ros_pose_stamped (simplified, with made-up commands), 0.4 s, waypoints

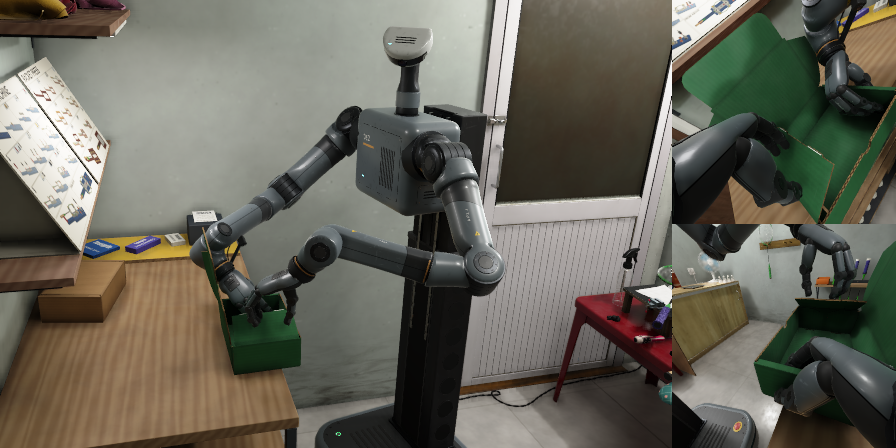R 460 23 32, -62 6 -78, 11 99 -1, 4, tips 15 38 123, 24 58 124, 6 58 124, -14 58 118. L 516 224 123, 3 -3 -100, -85 53 -4, 50, tips 17 -13 124, 27 -80 125, 6 -80 125, -16 -80 121. Base. Camera 974 1405 807, -43 -84 -34, -89 45 4
right_pose: {position: {x: 0.4601, y: 0.0232, z: 0.0324}, orientation: {x: -0.053, y: -0.942, z: -0.013, w: 0.331}}
right_gripper: {position: 0.0038}
right_thumb: {thumb_x: 0.0153, thumb_y: 0.0377, thumb_z: 0.1232}
right_index: {index_x: 0.0245, index_y: 0.0579, index_z: 0.1244}
right_middle: {middle_x: 0.0056, middle_y: 0.0581, middle_z: 0.1235}
right_ring: {ring_x: -0.0136, ring_y: 0.0578, ring_z: 0.1185}
left_pose: {position: {x: 0.5164, y: 0.2236, z: 0.1232}, orientation: {x: -0.486, y: 0.874, z: -0.022, w: 0.004}}
left_gripper: {position: 0.0502}
left_thumb: {thumb_x: 0.0168, thumb_y: -0.0133, thumb_z: 0.1236}
left_index: {index_x: 0.0266, index_y: -0.0799, index_z: 0.1245}
left_middle: {middle_x: 0.0056, middle_y: -0.0802, middle_z: 0.1247}
left_ring: {ring_x: -0.0156, ring_y: -0.0802, ring_z: 0.1210}
base: {forward: 0.0000, left: 0.0000, turn_left: 0.000}

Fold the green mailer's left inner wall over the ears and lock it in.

right_pose: {position: {x: 0.4580, y: 0.0212, z: 0.0275}, orientation: {x: -0.055, y: -0.933, z: -0.015, w: 0.357}}
right_gripper: {position: 0.0004}
right_thumb: {thumb_x: 0.0221, thumb_y: 0.0657, thumb_z: 0.1108}
right_index: {index_x: 0.0235, index_y: 0.0403, index_z: 0.1167}
right_middle: {middle_x: 0.0056, middle_y: 0.0522, middle_z: 0.1207}
right_ring: {ring_x: -0.0136, ring_y: 0.0562, ring_z: 0.1179}
left_pose: {position: {x: 0.5217, y: 0.2254, z: 0.1112}, orientation: {x: -0.349, y: 0.937, z: -0.025, w: -0.001}}
left_gripper: {position: 0.0561}
left_thumb: {thumb_x: 0.0168, thumb_y: -0.0113, thumb_z: 0.1236}
left_index: {index_x: 0.0267, index_y: -0.0849, index_z: 0.1255}
left_middle: {middle_x: 0.0056, middle_y: -0.0822, middle_z: 0.1247}
left_ring: {ring_x: -0.0156, ring_y: -0.0833, ring_z: 0.1210}
base: {forward: 0.0000, left: 0.0000, turn_left: -0.001}
